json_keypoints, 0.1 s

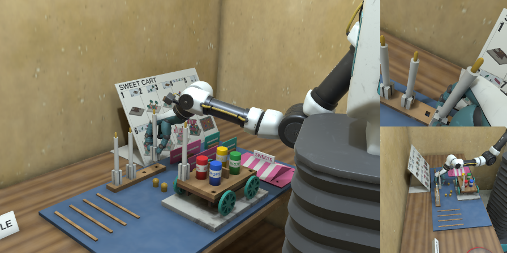R 594 -269 112, 11 27 -96, 94 -34 1, 17, tips 16 32 124, 24 64 125, 6 63 125, -10 42 56, -22 41 51. Base. Camera 91 795 617, 32 -88 -34, -93 -36 3
{"arm": {"points": [581.8, -302.2, 227.0, 577.2, -263.0, 112.1, 611.7, -275.6, 112.3], "thumb": [15.8, 31.6, 123.8], "index": [23.6, 63.5, 125.2], "middle": [6.2, 63.2, 124.9], "ring": [-10.2, 42.0, 55.9], "little": [-21.7, 41.4, 50.8]}, "base": [0.0, 0.0, 0.000]}

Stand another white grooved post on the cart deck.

{"arm": {"points": [532.3, -312.7, 254.2, 534.1, -275.6, 139.6, 554.9, -283.1, 139.6], "thumb": [17.4, 46.5, 118.8], "index": [22.5, 56.3, 123.2], "middle": [6.3, 56.1, 122.2], "ring": [-10.2, 43.4, 55.3], "little": [-21.3, 41.4, 50.7]}, "base": [-0.1, -0.1, 0.000]}
